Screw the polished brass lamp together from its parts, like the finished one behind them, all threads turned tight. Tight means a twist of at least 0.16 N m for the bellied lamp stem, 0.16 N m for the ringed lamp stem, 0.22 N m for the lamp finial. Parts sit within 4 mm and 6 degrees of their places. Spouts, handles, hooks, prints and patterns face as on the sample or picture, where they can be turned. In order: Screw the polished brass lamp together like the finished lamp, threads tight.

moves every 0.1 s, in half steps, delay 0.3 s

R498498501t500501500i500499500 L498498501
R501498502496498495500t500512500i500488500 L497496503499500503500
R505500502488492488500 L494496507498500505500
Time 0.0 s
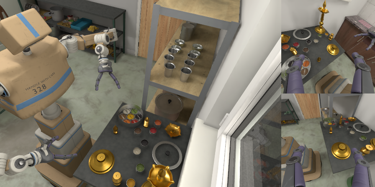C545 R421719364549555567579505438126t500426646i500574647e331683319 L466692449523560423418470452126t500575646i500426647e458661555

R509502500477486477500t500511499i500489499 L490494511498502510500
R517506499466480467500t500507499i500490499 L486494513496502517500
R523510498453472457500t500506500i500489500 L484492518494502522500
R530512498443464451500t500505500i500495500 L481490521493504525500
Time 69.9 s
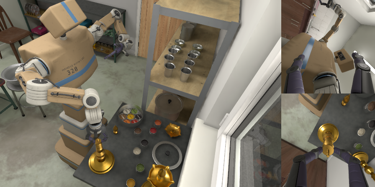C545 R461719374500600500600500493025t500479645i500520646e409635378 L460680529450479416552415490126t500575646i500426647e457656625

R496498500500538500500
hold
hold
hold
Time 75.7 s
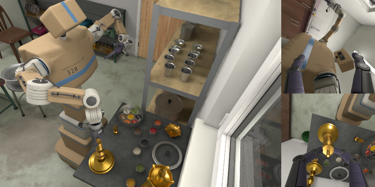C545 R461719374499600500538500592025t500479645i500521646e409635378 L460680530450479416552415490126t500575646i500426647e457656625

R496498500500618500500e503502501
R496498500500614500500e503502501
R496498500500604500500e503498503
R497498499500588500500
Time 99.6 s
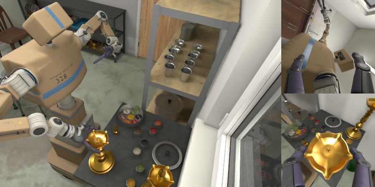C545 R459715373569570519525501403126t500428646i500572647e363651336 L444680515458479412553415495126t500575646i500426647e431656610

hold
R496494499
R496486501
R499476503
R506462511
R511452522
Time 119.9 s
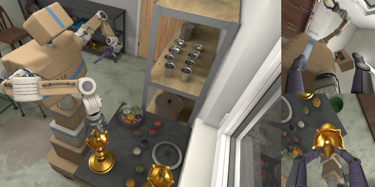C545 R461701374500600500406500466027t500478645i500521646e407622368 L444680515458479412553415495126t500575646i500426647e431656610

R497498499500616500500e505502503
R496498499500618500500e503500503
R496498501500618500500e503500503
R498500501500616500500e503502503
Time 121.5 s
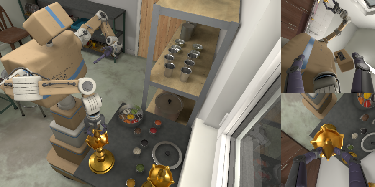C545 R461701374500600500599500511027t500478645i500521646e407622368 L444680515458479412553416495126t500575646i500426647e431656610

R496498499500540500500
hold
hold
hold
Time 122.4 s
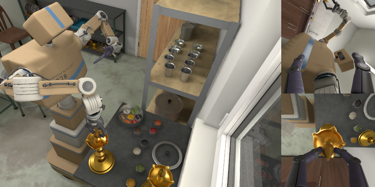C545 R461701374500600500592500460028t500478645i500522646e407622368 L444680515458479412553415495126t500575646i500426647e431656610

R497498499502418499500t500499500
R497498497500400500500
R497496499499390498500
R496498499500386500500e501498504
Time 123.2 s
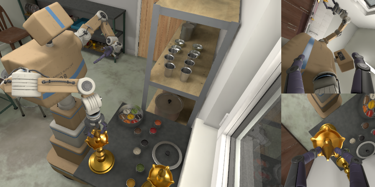C545 R461702374500600500574500567034t500474646i500525646e406619370 L444680515458479412553415495126t500575646i500426647e431656610

R496498499500384500500t500499500e503502503
R496498499500384500500
R496498499500384500500i500501500e503502501
R497496499499384498500e504504499
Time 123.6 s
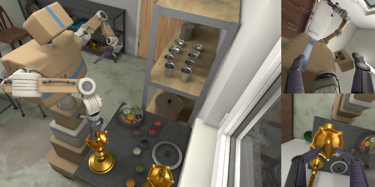C545 R461702374500600500500500600035t500474646i500525646e406619370 L444680515458479412553415495126t500575646i500426647e431656610

R497498499500386500500
R497498499500382500500e503502503
R496498499500384500500e503506497
R495498497500384500500
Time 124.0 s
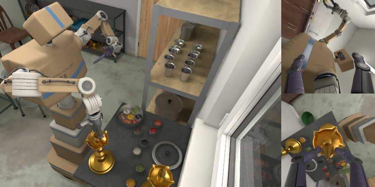C545 R461702374500600500425500566036t500473646i500526646e406619370 L444680515458479412553415495126t500575646i500426647e431656610

R497498499500386500500e503500503
R497498499500384500500e504506501
R497498499502382499500
R496498499502384499500e501500502
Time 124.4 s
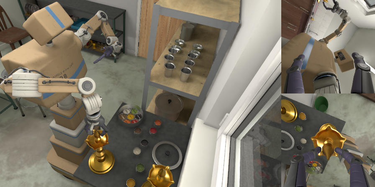C545 R461702374500600500401500488036t500473646i500526646e406619370 L444680515458479412553415495126t500575646i500426647e431656610

R496498499500388500500e502504499
R496498499500406500500
R497498499500434500500
R497498499500462500500
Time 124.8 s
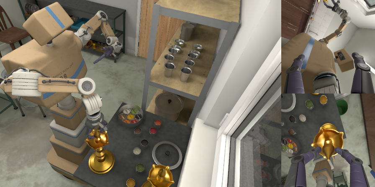C545 R461702374500600500444500417036t500473646i500526646e406619370 L444680515458479412553415495126t500575646i500426647e431656610

hold
hold
hold
hold
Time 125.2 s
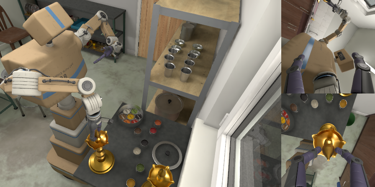C545 R461702374499600500481500402036t500473646i500526646e406618371 L444680515458479412553415495126t500575646i500426647e431656610

hold
R496498499
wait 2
R495498497499502498500t500504500i500495500
R495498497499506498500i500491500
R495498497500518500500t500504500i500496500
R496500499500532500500t500501500i500499500
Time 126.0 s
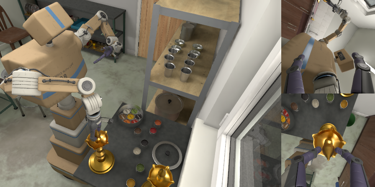C545 R461702374500600500482500402036t500474646i500526646e406618370 L444680515458479412553415495126t500575646i500426647e431656610

R497500499500556500500t500510497i500488496
R497500499500578500500t500518493i500475489
R497498499500598500500t500524490i500467484
R496498499500612500500
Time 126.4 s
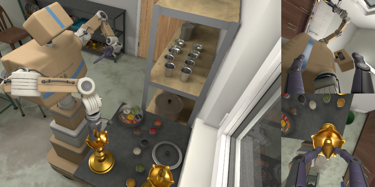C545 R461702374500600500469500405031t500476646i500523647e406619370 L444680515458479412553415495126t500575646i500426647e431656610

R496498499500616500500i500467485e503508497
R497498497500618500500e501498504
R495498497500618500500e502496506
R495498497500620500500i500468485
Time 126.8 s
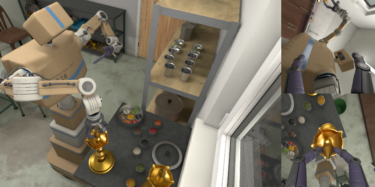C545 R461702374500600500411500454027t500478645i500521646e407622367 L444680515458479412553415495126t500575646i500426647e431656610

R495498497500620500500e503502501
R495498497500620500500
R495498497500618500500e504498505
R495498497500618500500e504498505
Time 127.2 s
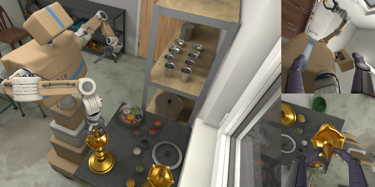C545 R461702374500600500407500537027t500477645i500521646e407622367 L444680515458479412553416495126t500575646i500426647e431656610

R495498497500620500500e504500505
R495498497500620500500e504500505
R493498498500620500500e506500504
R493498498500618500500e505502503
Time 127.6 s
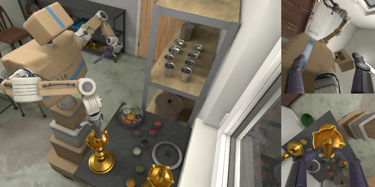C545 R461702374500600500467500595027t500477645i500521646e407622367 L444680515458479412553415495126t500575646i500426647e431656610

R493498498500620500500e505502503
R493498498500618500500e505504503
R494500500500618500500e506500504
R494498500502618499500e508502504
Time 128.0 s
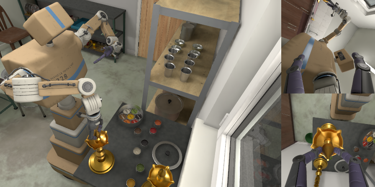C545 R461702374500600500551500586027t500478645i500521646e406622367 L444680515458479412553415495126t500575646i500426647e431656610

R494498500503620501500e505502503
R494500500503616501500e506502504
R494498500500594500500
R494498500500568500500e505502503
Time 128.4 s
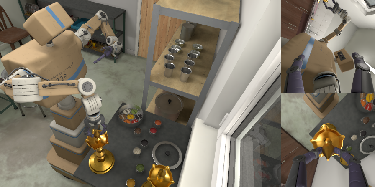C545 R461702374500600500599500517027t500478645i500521646e407622367 L444680515458479412553415495126t500575646i500426647e431656610

R496498499500538500500
hold
hold
hold
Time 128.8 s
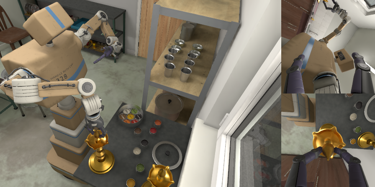C545 R461702373500600500590500457027t500478645i500521646e407622367 L444680515458479412553415495126t500575646i500426647e431656610

R496498499500498500500t500512496i500482494
R496498499500494500500t500501500i500499500
R496498499500480500500t500498500i500502500
R496500499500462500500t500497500i500502500
R496500499500438500500
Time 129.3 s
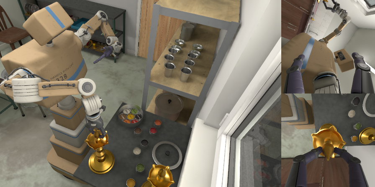C545 R461702373500600500589500455028t500478645i500522646e407622367 L444680515458479412553415495126t500575646i500426647e431656610

R496498501500418500500
R496498501500398500500
R497498499500390500500t500501500
R497498499500386500500
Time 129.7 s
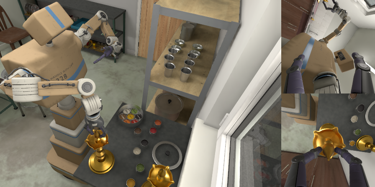C545 R461702374500600500599500488034t500475646i500525647e406621368 L444680515458479412553415495126t500575646i500426647e431656610

R496498499500384500500i500499499e504500505
R496498499500382500500e506506500
R497498497500382500500
R497498497500382500500e504500505
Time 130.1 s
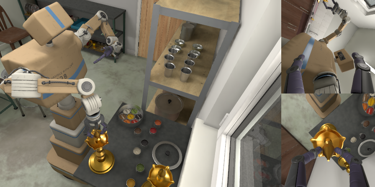C545 R461702374500600500578500563034t500475645i500525647e406619369 L444680515458479412553415495126t500575646i500426647e431656610

R496498499500382500500e504506501
R496498499500380500500
R497496499500380500500e505500503
R498496501500384500500e506506500
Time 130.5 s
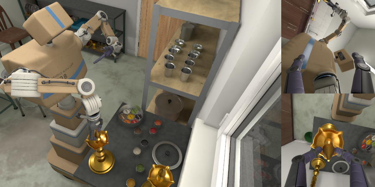C545 R461702374500600500504500600033t500475646i500525646e406619369 L444680515458479412553416495126t500575646i500426647e431656610

R497498499500382500500
R496500499500382500500e503502503
R496498499500384500500e502504499
R496498499500382500500
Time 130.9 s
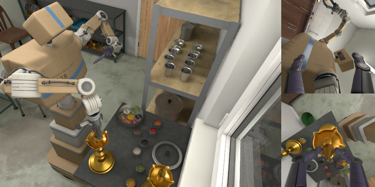C545 R461702374500600500426500567033t500475646i500525646e406619369 L444680515458479412553416495126t500575646i500426647e431656610

R497498499500380500500e503502501
R496498499500382500500
R496498499500382500500t500501499e502502499
R496498499500382500500e504506499
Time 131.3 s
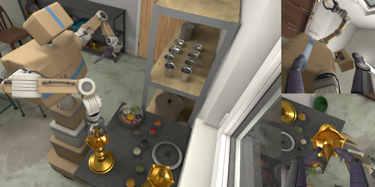C545 R461702374500600500401500489034t500474646i500525646e406619370 L444680515458479412553415495126t500575646i500426647e431656610

R497498499502384499500
R497498499502406499500e503504501
R496496499500432500500
R495498497500464500500
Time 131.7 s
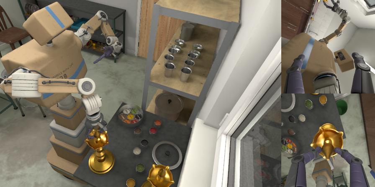C545 R461702374500600500443500417033t500475645i500525646e406619369 L444680515458479412553416495126t500575646i500426647e431656610

R497498499500486500500
hold
hold
R497498497499502498500t500502501i500497501
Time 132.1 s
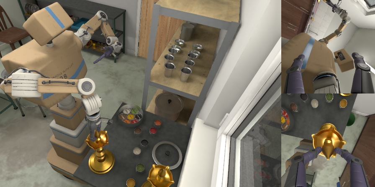C545 R461702374500600500481500402033t500475645i500525646e406619370 L444680515458479412553415495126t500575646i500426647e431656610

R497498497499506498500
R497498499500518500500t500498501i500497501
R497500499500534500500t500501500i500499500
R497500499500558500500t500509497i500487495
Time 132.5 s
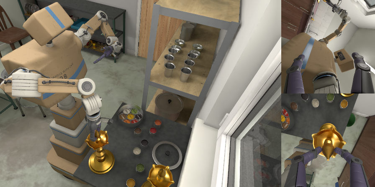C545 R461702374500600500482500402032t500475645i500524646e406619369 L444680515458479412553415495126t500575646i500426647e431656610

R496498499500580500500t500519493i500474489
R496498499500598500500t500524490i500467484
R496498499500610500500e505508496
R496498499500616500500t500523491i500468485e504502501
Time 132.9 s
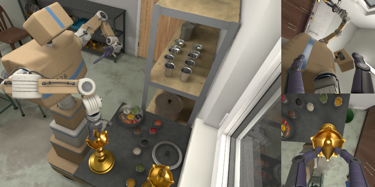C545 R461702374500600500451500413029t500476646i500522646e407621368 L444680515458479412553415495126t500575646i500426647e431656610

R496498499500618500500e503502501
R497498499500618500500e503502503
R497498499500620500500e501500504
R496498499500620500500e503500503
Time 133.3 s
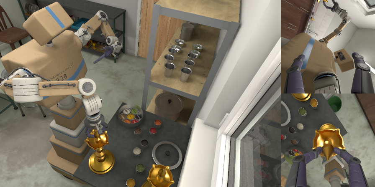C545 R461702374500600500403500474027t500477645i500521646e407622367 L444680515458479412553415495126t500575646i500426647e431656610

R496498499500618500500e503500503
R497498497500620500500
R497498497500620500500e503502503
R495498497500620500500
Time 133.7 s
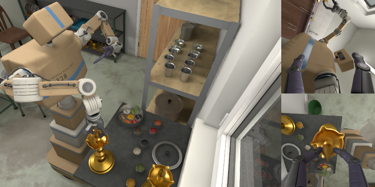C545 R461702374500600500412500548027t500477645i500521646e407622367 L444680515458479412553415495126t500575646i500426647e431656610

R496498499500620500500e503500503
R495498497500618500500e502496506
R495498497500618500500e504498505
R495498497500618500500e503500503
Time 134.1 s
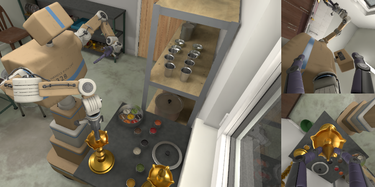C545 R461703374500600500480500598027t500478645i500521646e407623367 L444680515458479412553416495126t500575646i500426647e431656610

R495498497500622500500e505502503
R495498497500620500500e505502503
R495498497500616500500e503502503
R495498497500606500500e503502503
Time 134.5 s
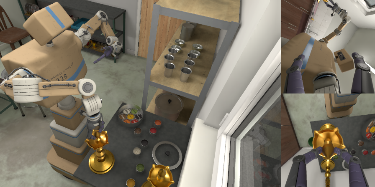C545 R461703374500600500570500572027t500478645i500522646e407622367 L444680515458479412553415495126t500575646i500426647e431656610

R496498499500590500500
R496498499500572500500e506500504
R495498497500558500500
R495498497500542500500
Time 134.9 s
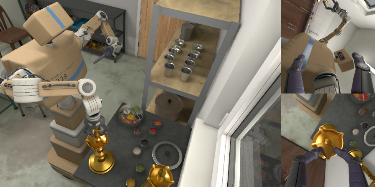C545 R461703374500600500600500508027t500478645i500521646e407622367 L444680515458479412553416495126t500575646i500426647e431656610

R495498497500530500500
R495498497500516500500
hold
hold
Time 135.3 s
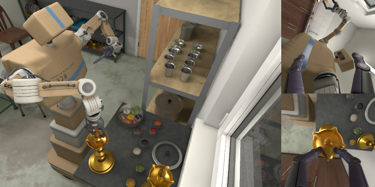C545 R461703374500600500594500465027t500478645i500521646e407623367 L444680515458479412553415495126t500575646i500426647e431656610

R496498499500508500500
R496498499500518500500
R495498497500524500500e503500503
R495498497500524500500
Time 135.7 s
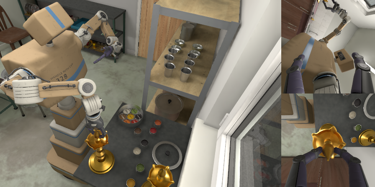C545 R461703374500600500591500458027t500478645i500521646e407623366 L444680515458479412553415495126t500575646i500426647e431656610

R496498499500522500500
R495498497500522500500
R495498497500514500500
hold
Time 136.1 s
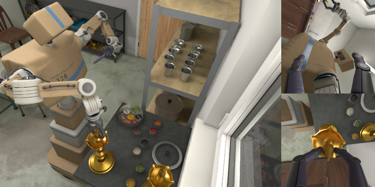C545 R461703374500600500582499443027t500478645i500521646e407624366 L444680515458479412553415495126t500575646i500426647e431656610

hold
Rt500517494i500474490
R496498499500494500500t500506498i500491497
R496498499500480500500t500499500i500501500
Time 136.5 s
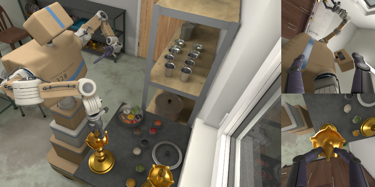C545 R461703374500600500577499437027t500478645i500521646e407624366 L444680515458479412553415495126t500575646i500426647e431656610

R495498497501462502500t500497500i500503500
R495498497501440502500
R497498499502418499500e500486513
R498498501502400499500t500501500
